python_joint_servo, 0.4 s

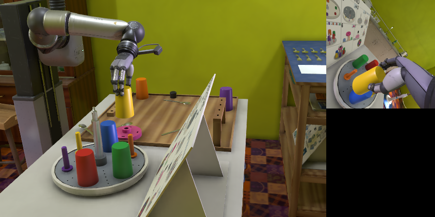R joints 132 57 39 81 -116 -96 108, 501 -493 1004, -2 -26 -97, -7 -96 26, 43, tips 13 10 105, 20 65 106, 6 65 105, -9 36 47. Torso joints 724. Base. Camera 863 -1429 1336, -24 90 -37, 97 24 -4
arm.servo_j([2.301, 1.003, 0.672, 1.413, -2.029, -1.673, 1.880])
arm.gripper.move(0.043)
arm.move_thumb(0.013, 0.010, 0.105)
arm.move_index(0.020, 0.065, 0.106)
arm.move_middle(0.006, 0.065, 0.105)
arm.move_ring(-0.009, 0.036, 0.047)
torso.move(0.724)
base.move(0.000, 0.000, 0.000)

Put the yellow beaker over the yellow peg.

arm.servo_j([2.492, 1.199, 0.539, 1.483, -2.068, -1.902, 2.001])
arm.gripper.move(0.028)
arm.move_thumb(0.013, 0.022, 0.104)
arm.move_index(0.020, 0.060, 0.105)
arm.move_middle(0.005, 0.059, 0.103)
